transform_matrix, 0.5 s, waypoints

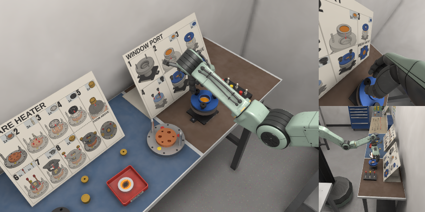R 744 105 1011, 0 -1 -100, 41 -91 0, 36, tips 20 29 149, 30 84 150, 8 84 150, -13 48 80. Camera 90 686 1899, 55 -34 -76, -53 -85 0
matrix: 0.911 0.412 -0.004 0.744 0.412 -0.911 -0.005 0.105 -0.006 0.003 -1.000 1.011; gripper: 0.036; thumb: 0.020 0.029 0.149; index: 0.030 0.084 0.150; middle: 0.008 0.084 0.150; ring: -0.013 0.048 0.080

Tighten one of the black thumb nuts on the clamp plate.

matrix: 0.532 0.847 -0.001 0.730 0.847 -0.532 0.003 0.109 0.002 -0.002 -1.000 1.017; thumb: 0.019 0.029 0.149
